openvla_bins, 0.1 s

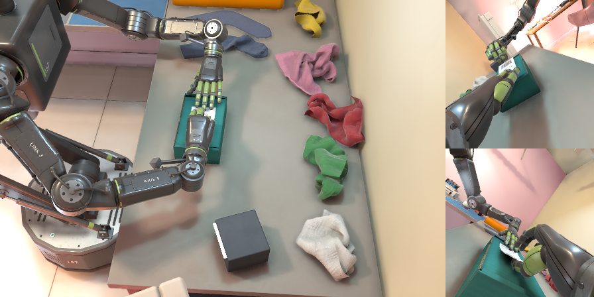R -72 -74 1310, 9 -22 97, 7 -97 -22, 25, tips 15 25 124, 24 65 125, 6 65 125, -10 40 65, -22 40 58. L -64 -167 1472, -10 82 56, 7 -56 83, 30, tips 56 -104 74, 27 -143 97, 4 -154 101, -18 -146 96, -40 -122 86. Base. Camera 1853, 0 -61 -79

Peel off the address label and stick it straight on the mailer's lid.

128 128 128 128 128 128 77 128 129 129 128 128 128 128 128 128 128 128 129 128 128 128 128 128 128 128 128 128 75 128 128 128 128 128 128 128 129 129 128 128 128 128 128 128 128 128 128
